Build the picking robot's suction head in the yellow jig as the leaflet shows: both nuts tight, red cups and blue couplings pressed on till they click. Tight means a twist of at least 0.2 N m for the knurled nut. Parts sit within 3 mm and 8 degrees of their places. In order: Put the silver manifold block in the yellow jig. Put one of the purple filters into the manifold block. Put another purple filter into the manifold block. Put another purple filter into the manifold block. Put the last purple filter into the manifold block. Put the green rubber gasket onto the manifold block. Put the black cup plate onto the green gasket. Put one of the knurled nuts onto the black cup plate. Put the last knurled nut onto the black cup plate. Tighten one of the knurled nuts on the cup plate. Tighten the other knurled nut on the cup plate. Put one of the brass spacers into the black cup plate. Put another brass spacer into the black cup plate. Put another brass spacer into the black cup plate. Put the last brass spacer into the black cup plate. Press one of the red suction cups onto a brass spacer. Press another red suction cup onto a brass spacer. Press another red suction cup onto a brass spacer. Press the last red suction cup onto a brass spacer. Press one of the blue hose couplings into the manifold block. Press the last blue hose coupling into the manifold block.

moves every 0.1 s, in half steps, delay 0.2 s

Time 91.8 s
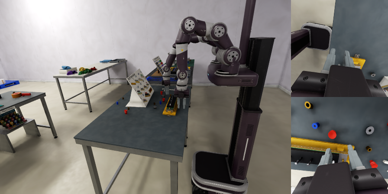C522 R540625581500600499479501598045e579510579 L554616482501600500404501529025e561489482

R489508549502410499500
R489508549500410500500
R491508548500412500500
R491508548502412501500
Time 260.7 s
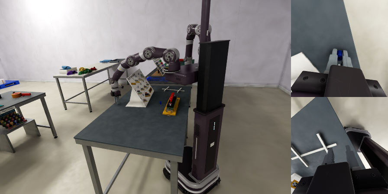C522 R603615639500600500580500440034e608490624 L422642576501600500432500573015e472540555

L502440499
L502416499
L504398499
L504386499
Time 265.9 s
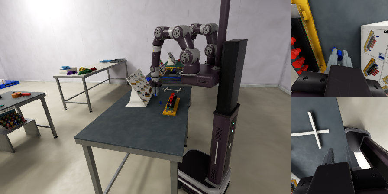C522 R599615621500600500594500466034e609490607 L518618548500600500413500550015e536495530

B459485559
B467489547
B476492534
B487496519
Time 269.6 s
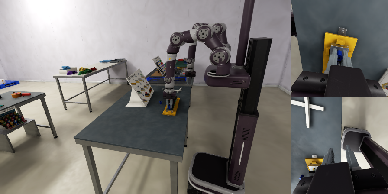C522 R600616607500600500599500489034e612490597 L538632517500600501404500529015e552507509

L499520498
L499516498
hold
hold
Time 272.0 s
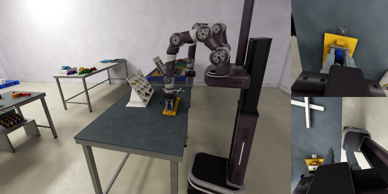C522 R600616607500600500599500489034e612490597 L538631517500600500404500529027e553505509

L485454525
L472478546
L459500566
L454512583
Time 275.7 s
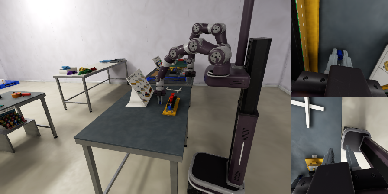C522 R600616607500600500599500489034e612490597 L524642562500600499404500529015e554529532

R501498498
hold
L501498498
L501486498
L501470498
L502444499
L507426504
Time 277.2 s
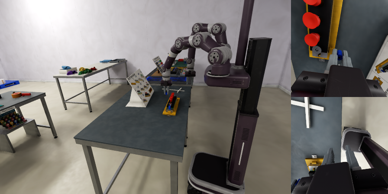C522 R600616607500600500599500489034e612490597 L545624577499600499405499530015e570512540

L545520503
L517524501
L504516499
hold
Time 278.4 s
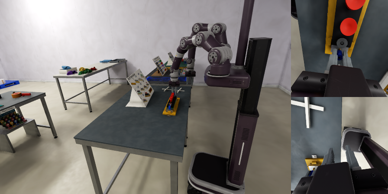C522 R600616607500600500599500489034e612490597 L558629579500600500405500530015e576515543

L499514498
L499510498
hold
hold
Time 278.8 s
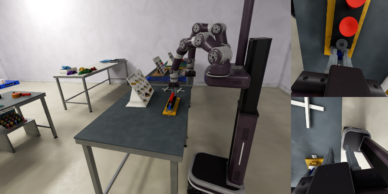C522 R601615607500600500599500489034e612490597 L557631579501600499405501530015e575517543

hold
L501510498
L501516498
L501518498
L501520498
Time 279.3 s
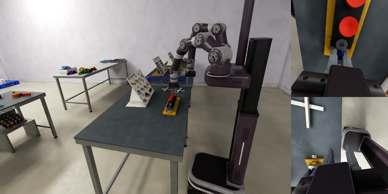C522 R601616607500600500599500489034e612490597 L557632579501600499405501530015e575518543

L501522498
L501522496
hold
hold
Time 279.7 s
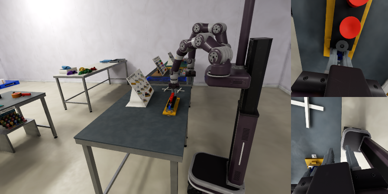C522 R601615607500600500599500489034e612490597 L558633580501600500405501530015e575519544

L499506496
L501496496500500500500
L501494496
hold
hold
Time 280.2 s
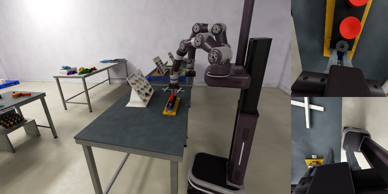C522 R600616607500600500599500489034e612490597 L558633580501600500405501530015e575519543

L501494496500500500512
hold
L499494498
hold
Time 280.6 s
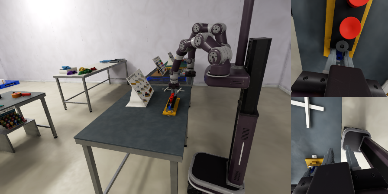C522 R600615607500600500599500489034e612490597 L557633579501600500405501530027e575518543

hold
hold
L501488498
L501474498
L500452500
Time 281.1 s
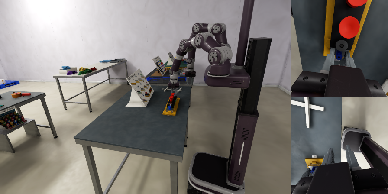C522 R600616607500600500599500489034e612490597 L557632579501600500405501530027e575518543

L497432505500500500532
L489418520
L481414535
L476420540
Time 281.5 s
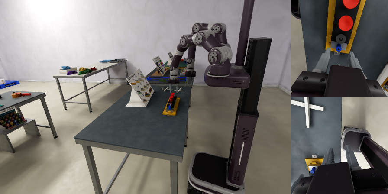C522 R601615607500600500599500489034e612490597 L556619582501600500405501530059e576508541

L480434537
L487452527
L494470514
L497484505
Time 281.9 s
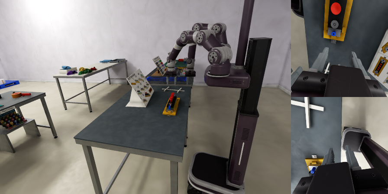C522 R600616607500600500599500489034e612490597 L552605590501600500405501530059e576504541

hold
hold
hold
hold
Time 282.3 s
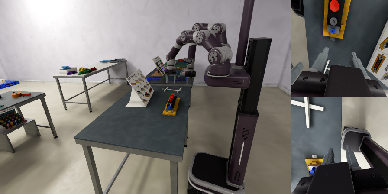C522 R601616607500600500599500489034e612490597 L552603591501600500405501530059e576504541

hold
hold
hold
hold
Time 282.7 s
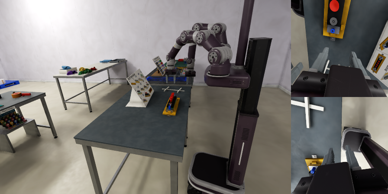C522 R600616607500600500599500489034e612490597 L552604591501600500405501530059e576504541

hold
hold
hold
hold
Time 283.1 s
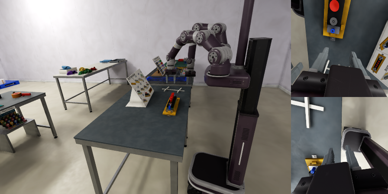C522 R600616607500600500599500489034e612490597 L552604591501600500405501530059e576504541

done
